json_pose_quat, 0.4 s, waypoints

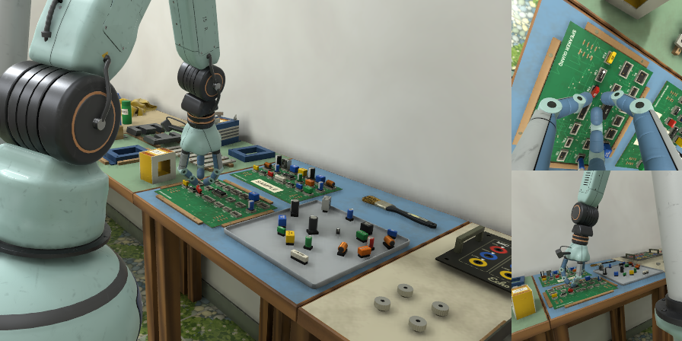R 294 306 50, 11 27 -96, 98 10 14, 15, tips 0 -16 146, 14 8 146, -14 8 147. Base. Camera -108 -641 411, 48 82 -31, 87 -49 3
{"arm": {"position": [0.294, 0.306, 0.050], "rotation": [0.051, -0.654, -0.741, -0.140], "gripper": 0.015, "thumb": [0.000, -0.016, 0.146], "index": [0.014, 0.008, 0.146], "middle": [-0.014, 0.008, 0.147]}, "base": [0.000, 0.000, 0.000]}

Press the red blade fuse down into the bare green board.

{"arm": {"position": [0.294, 0.305, 0.049], "rotation": [0.083, -0.585, -0.786, -0.180], "thumb": [0.000, -0.016, 0.147], "index": [0.014, 0.008, 0.147]}, "base": [-0.001, 0.000, 0.000]}
